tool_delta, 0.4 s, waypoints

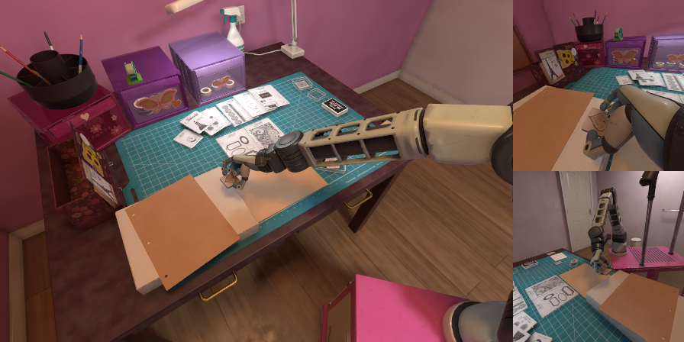R -81 590 437, -56 71 -42, -60 0 80, 25, tips 13 14 90, 13 66 92, 5 37 55, -8 35 49, -18 34 45. Camera 1454, 0 78 63, 100 0 0

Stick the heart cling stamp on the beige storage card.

R576498583501497499485t500504499i500497499m500500500r500500499l500500500
